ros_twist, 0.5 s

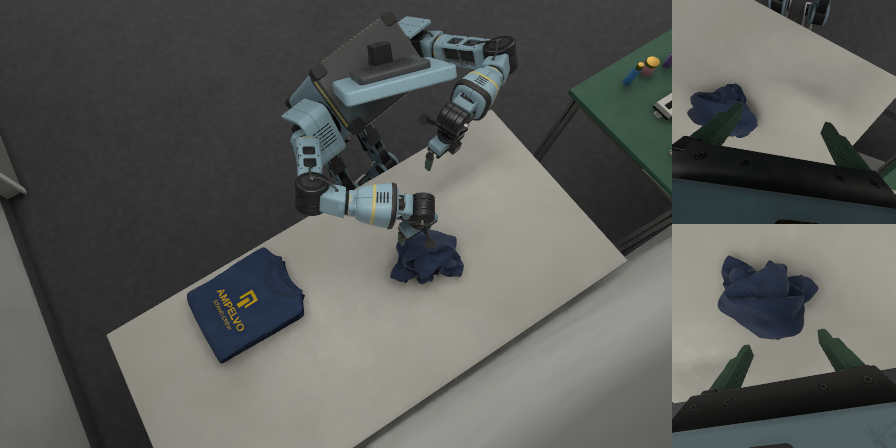R 549 -229 231, 0 1 -100, -17 -99 -1, 91. L 432 -5 307, 0 0 -100, 0 100 0, 110. Base. Camera 804 -687 1623, -30 20 -93, 66 75 -5

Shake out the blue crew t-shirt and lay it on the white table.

right_twist: {linear: {x: 0.026, y: 0.011, z: -0.081}, angular: {x: -0.01, y: 0.00, z: 0.00}}
right_gripper: {position: 0.082}
left_twist: {linear: {x: 0.000, y: 0.000, z: 0.000}, angular: {x: 0.00, y: 0.00, z: 0.00}}
left_gripper: {position: 0.110}
cmd_vel: {linear: {x: 0.000, y: 0.000}, angular: {z: 0.000}}
